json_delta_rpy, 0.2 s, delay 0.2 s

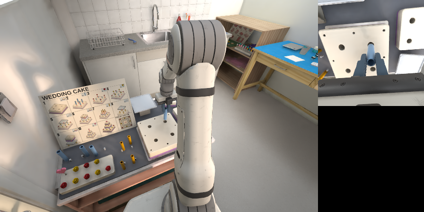R 513 -118 179, 0 0 -100, 3 -100 0, 19. Base. Camera 1 120 744, 68 -26 -69, -36 -93 0

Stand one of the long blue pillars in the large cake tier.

{"arm": {"grip": 0.12}}
